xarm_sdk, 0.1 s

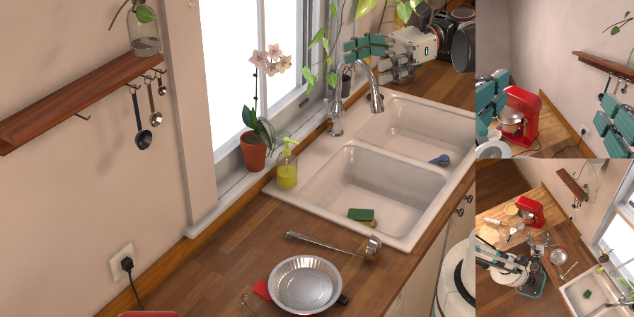R 253 -310 797, 96 26 -7, 25 -96 -11, 120. Camera 630 764 1386, -8 -80 -59, -99 14 -5
arm.set_servo_cartesian([253.0, -309.6, 797.5, -121.7, -82.3, -43.4])
arm.set_gripper_position(849)

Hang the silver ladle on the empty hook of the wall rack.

arm.set_servo_cartesian([252.9, -309.9, 782.5, -121.7, -82.3, -43.4])
